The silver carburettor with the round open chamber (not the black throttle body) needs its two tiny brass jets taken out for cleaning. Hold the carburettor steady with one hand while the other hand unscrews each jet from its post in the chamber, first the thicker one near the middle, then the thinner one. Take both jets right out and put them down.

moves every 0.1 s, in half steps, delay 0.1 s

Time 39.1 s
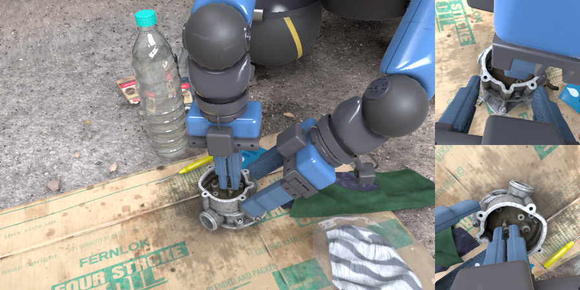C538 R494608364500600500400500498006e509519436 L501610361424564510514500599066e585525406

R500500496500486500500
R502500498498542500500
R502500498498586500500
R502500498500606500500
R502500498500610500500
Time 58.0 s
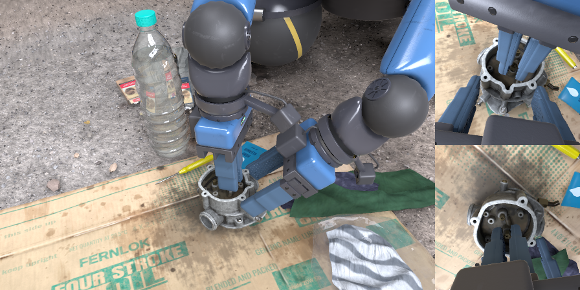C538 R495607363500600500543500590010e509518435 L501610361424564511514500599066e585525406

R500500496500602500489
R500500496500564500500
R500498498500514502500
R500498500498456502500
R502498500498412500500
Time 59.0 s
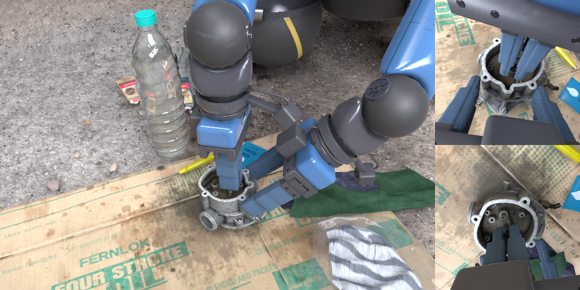C538 R495607363500600499518501598007e509519436 L501610361424564511514500599066e585525406

R500496504502390500500
R498494504500390500500
R498494502500390500500
R498494502502390500500
R496496502502390500500
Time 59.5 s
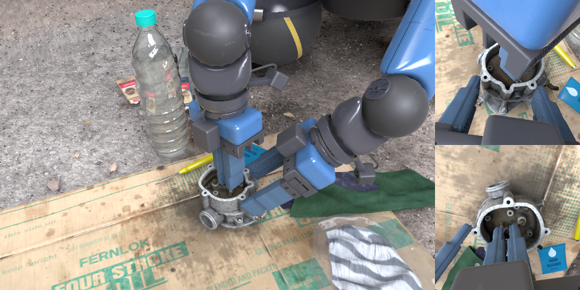C538 R495607364500600499424500565007e509520437 L501610361424564511514500599066e585525406

R496500502500390500500
R498500500500396500500
R500500500500436500500
R500498500500478500500
hold
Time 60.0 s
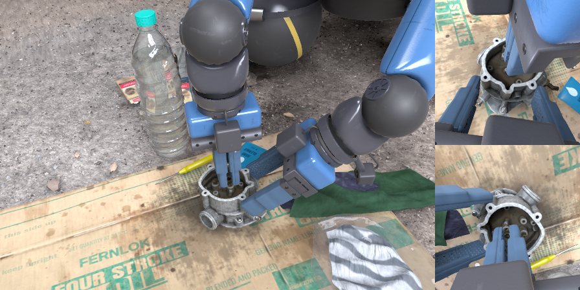C538 R494607364500600500402500481007e509520437 L501610361424564511514500599066e585525406

hold
R498484502500510500500
R495470508500522500500
R487472521500538504500
R478482534500554506500
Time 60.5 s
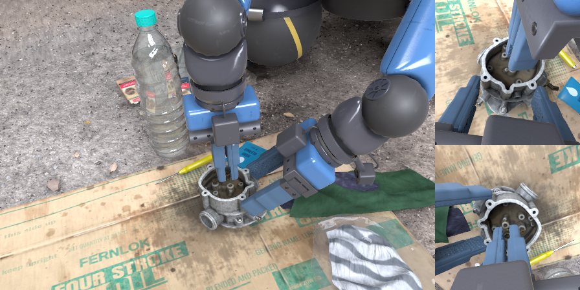C538 R493603365500600500401500487007e509522440 L501610361424564511514500599066e585525406

R473492542500560506500
R471500546501562508500
R471510546501562510500
R475520540501562508500
R484534527498562504500
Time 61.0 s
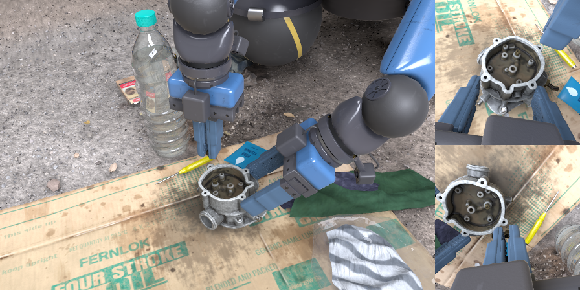C538 R486602377493600502412493546007e510530452 L501610361424564511514500599066e585525406

R491546515496560504500
R496546506494554502500
R500540500494546502500
R500534500496534500500
R500530500498522500500
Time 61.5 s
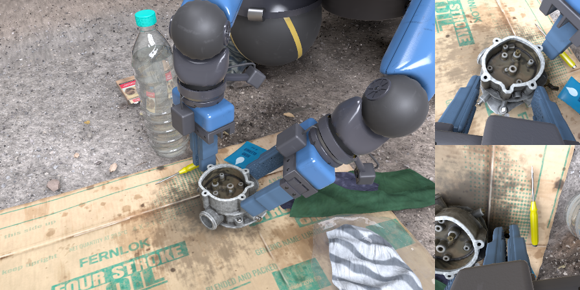C538 R484614380491600503445493583007e509529451 L501610361424564511514500599066e585525406

R500524500500512500500
R502518500
R500510498
R500504500498500500510
hold
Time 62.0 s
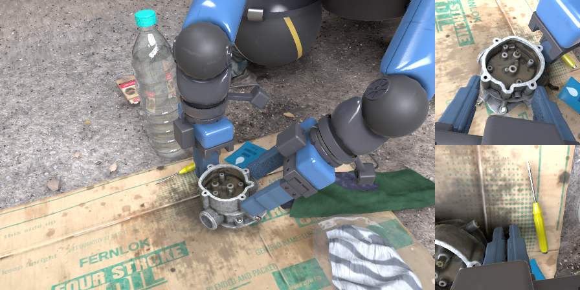C538 R484619380492600503452493587007e508527448 L501610361424564511514500599066e585525406

hold
hold
hold
hold
hold
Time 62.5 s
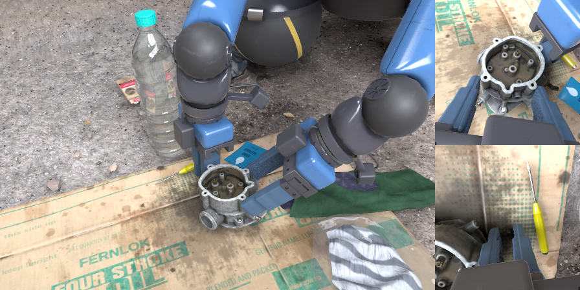C538 R484619380492600503452494588017e508528449 L501610361424564511514500599066e585525406

hold
R500476500500500498500
R500454500
R500446502498510496500
R500452502498520496500
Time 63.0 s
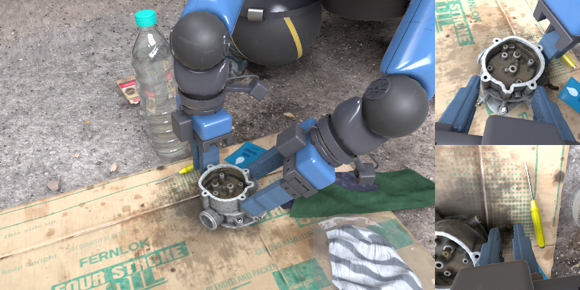C538 R484613380493600502453495588017e509530453 L501610361424564511514500599066e585525406

R500462500498528498500
R502470498498534498495
R503476492498536498500
R503480486498534498500
R507484480498534498500
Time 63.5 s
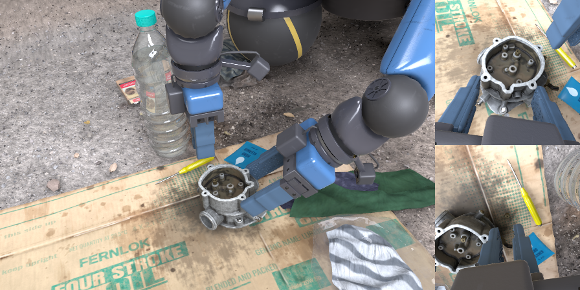C538 R484604379496600501477498597017e509531454 L501610361424564511514500599066e585525406

R509490477498536498500
R509496477500536498500
R508500475500534498500
R508502473498534498500
R508504475498536498500
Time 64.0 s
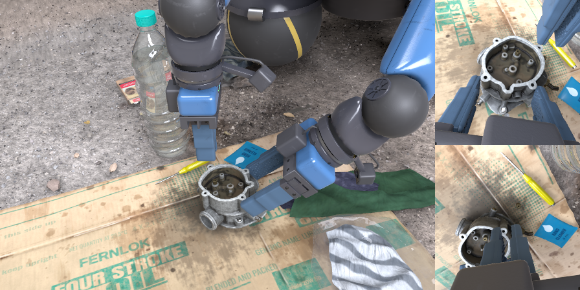C538 R486602373498600501511499599012e508527448 L501610361424564511514500599066e585525406

R508504475498536498500
R509502477498534500500
R507500478498530500500
R507502482500526498500
R505502484500520498500
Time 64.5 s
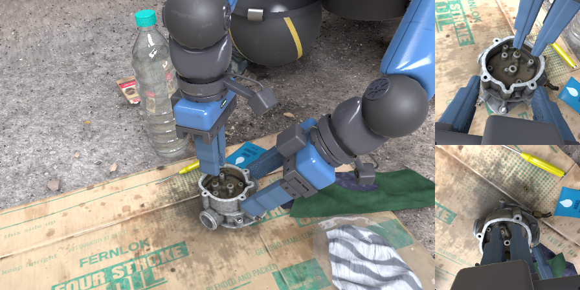C538 R489603367499600500542500591012e508523441 L501610361424564511514500599066e585525406

R505502490500516498500
R504500494
hold
hold
hold
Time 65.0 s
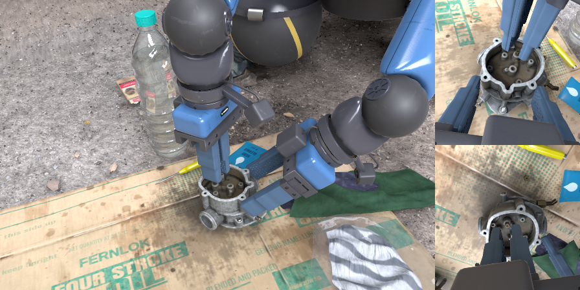C538 R490603364500600500553499585012e507520438 L501610361424564511514500599066e585525406

R500508502
R500518502
R500518500
R500514500
R500512500
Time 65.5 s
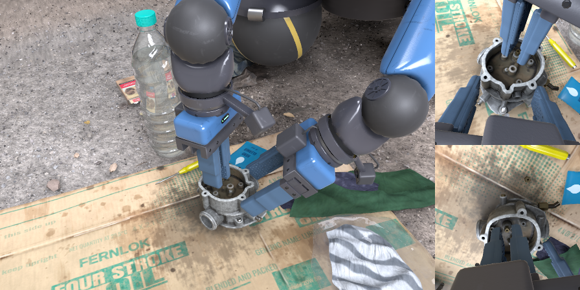C538 R490607364500600500552499585012e507518436 L501610361424564511514500599066e585525406

R500510500
hold
hold
R500500500500502500488
hold
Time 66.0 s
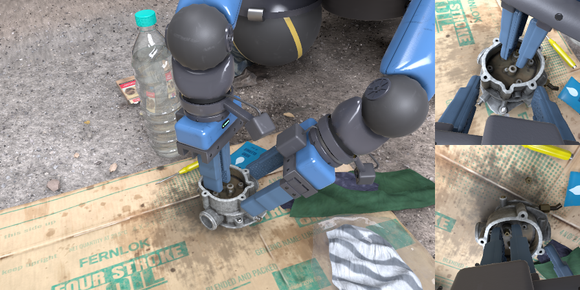C538 R490608364500600500553499585012e507518435 L501610361424564511514500599066e585525406

hold
hold
hold
hold
R502500502500454500500
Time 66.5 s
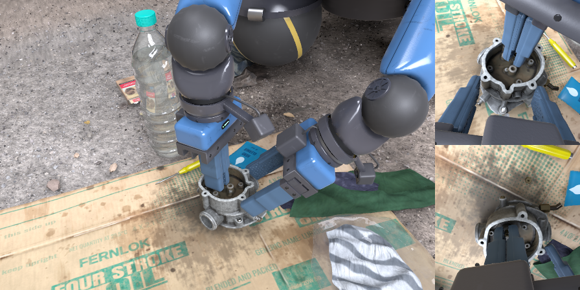C538 R490608364500600500553499585005e506517435 L501610361424564511514500599066e585525406

R502500504500410500500
R500500504500394500500
R500500504500394500500
R498500504500394500500
R498500502500394500500
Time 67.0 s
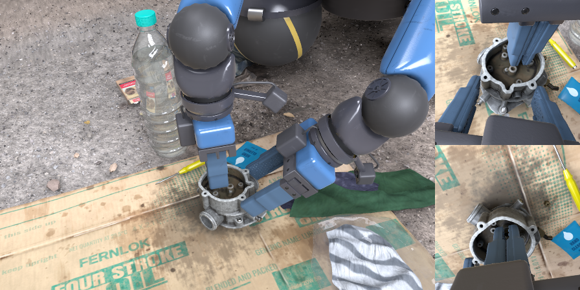C538 R490608365500600500473500596005e507519437 L501610361424564511514500599066e585525406

R498500502500392500500
R498498504500388500500
R498498504500388500500
R496498502500388500500
R496498500500390500500
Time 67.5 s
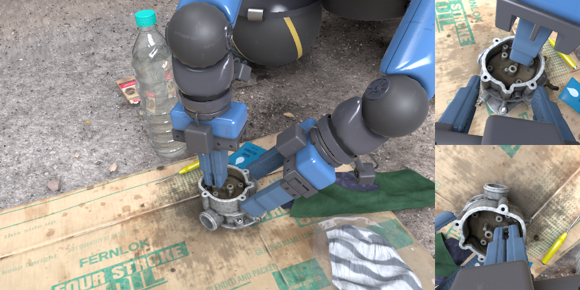C538 R489608366500600500401500517005e507520438 L501610361424564510513500599066e585525406

R498500498500396500500
R500500500500430500500
R500500504502470500500
hold
L498498498500500500460
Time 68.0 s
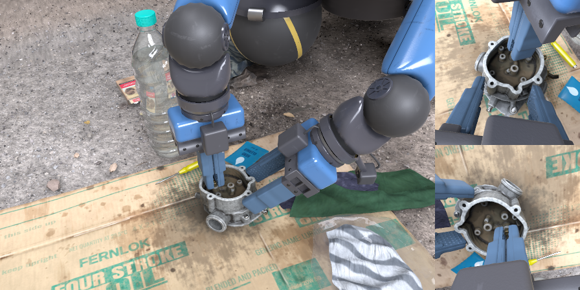C538 R488608366500600500405500468005e506519437 L502610361424564510514500599057e586525407

L498498500500500500460
L498498500500500500460
hold
R502500500500500500500 L498498500500500500460
L496498502500500500460
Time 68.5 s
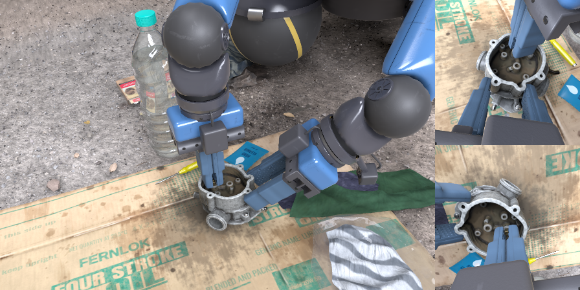C538 R488608366499600500405499467005e506520438 L502610361425565511514500599041e586525406

hold
hold
hold
L494498502500500500540
L494498502500500500540
L494498500500502502540
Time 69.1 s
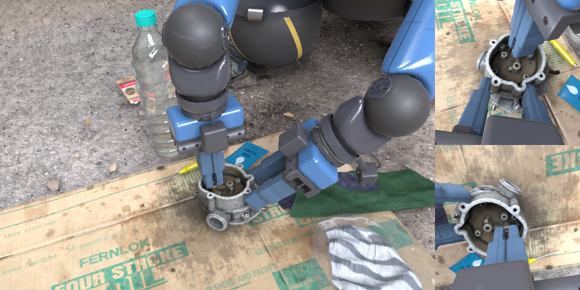C538 R488608366499600500406499467005e506520438 L502610361425565511514500599043e586525407

R502500500 L498500500500502500540
L502500500500500500529
hold
L500500500
hold
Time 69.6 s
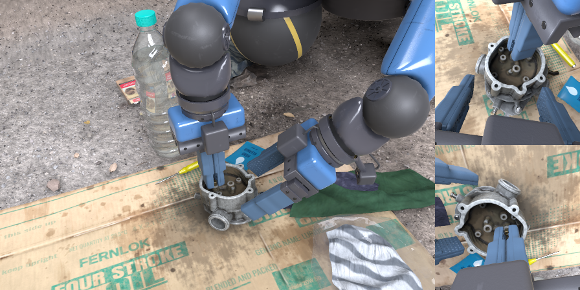C538 R488608366499600500406499467005e507520438 L502610361424564511515500599081e585525406

hold
hold
hold
hold
L490496507500502500500
L479492513500504502500
